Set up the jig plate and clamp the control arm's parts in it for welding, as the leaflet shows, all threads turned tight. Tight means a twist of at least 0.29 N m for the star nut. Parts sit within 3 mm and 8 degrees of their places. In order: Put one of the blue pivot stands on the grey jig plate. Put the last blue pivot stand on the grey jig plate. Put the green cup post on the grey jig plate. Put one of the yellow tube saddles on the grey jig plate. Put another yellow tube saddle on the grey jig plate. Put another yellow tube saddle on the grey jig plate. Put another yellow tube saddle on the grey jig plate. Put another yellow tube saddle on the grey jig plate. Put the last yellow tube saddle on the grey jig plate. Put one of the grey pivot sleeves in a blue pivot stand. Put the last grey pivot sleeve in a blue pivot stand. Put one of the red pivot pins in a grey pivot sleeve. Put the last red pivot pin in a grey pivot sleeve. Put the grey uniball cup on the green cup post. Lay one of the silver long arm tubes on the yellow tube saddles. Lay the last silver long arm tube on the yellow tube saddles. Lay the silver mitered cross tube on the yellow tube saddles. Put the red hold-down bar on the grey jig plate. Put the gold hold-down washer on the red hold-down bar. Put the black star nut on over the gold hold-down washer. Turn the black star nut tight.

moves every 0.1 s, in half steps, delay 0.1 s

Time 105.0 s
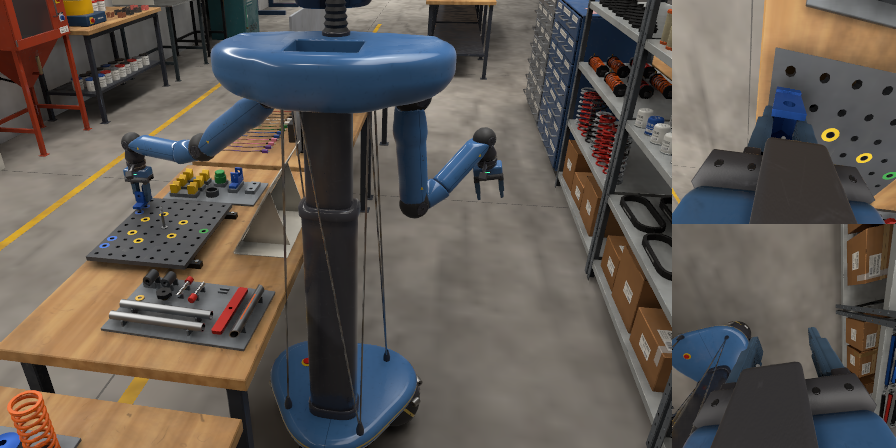C529 R637723703522597512596480479067e563709665 L316741749500600500598500480032e388675714

L500508500
L500508500
L501508498
L501510498
L501508498
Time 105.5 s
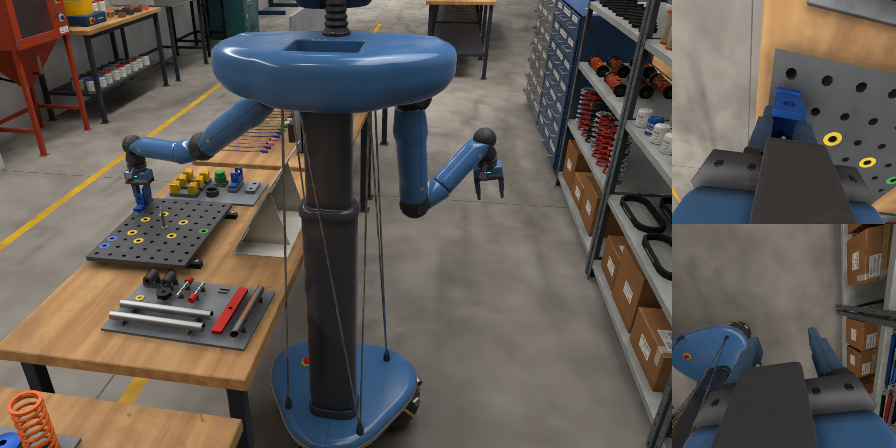C529 R637723703522597512596480479067e563709665 L316743749500600500598500479032e387675715

L501506498500500500500
L501506498500500500516
L501504498
hold
hold
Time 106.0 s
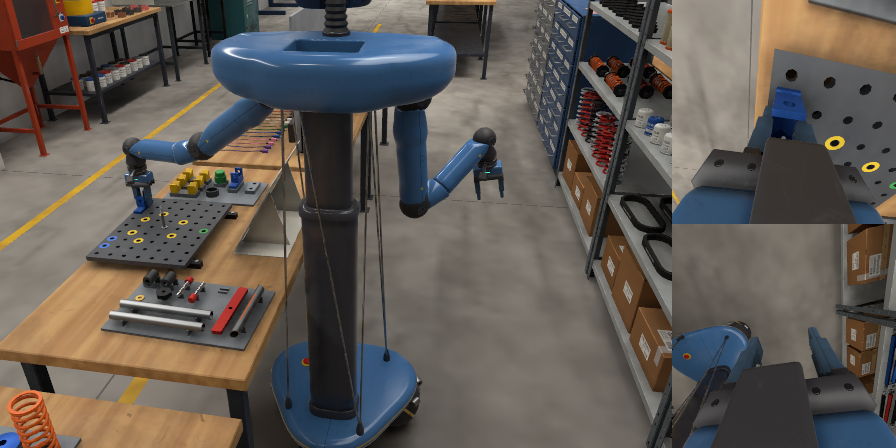C529 R637723703522597512596480479067e563709665 L316746749500600501598500479037e387674715

hold
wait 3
L502500501
hold
hold
L500494500
